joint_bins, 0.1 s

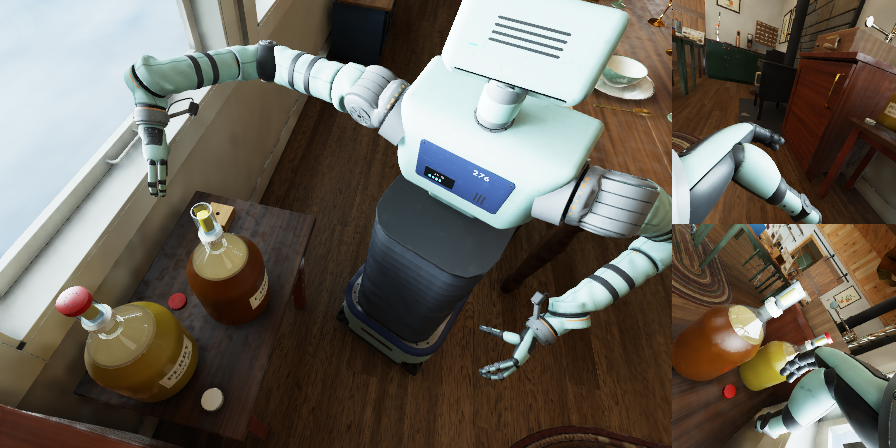R joints -4 82 34 92 138 -78 -37, 478 -509 906, 28 1 -96, 64 74 19, 56, tips 13 5 105, 17 73 105, 3 74 105. L joints -39 43 -9 132 47 -3 48, 271 234 676, 34 -78 -53, -91 -42 3, 81, tips 13 10 103, 18 -89 104, 3 -89 105. Torso joints 130. Base. Camera 680 62 1485, -49 -31 -82, -59 80 5

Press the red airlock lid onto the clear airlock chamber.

145 129 102 123 125 135 126 178 128 128 128 128 128 128 128 128 128 128 128 128 128 128 128 128 255 128 128 128 128 128 128 128 128 128 128 128 128 128
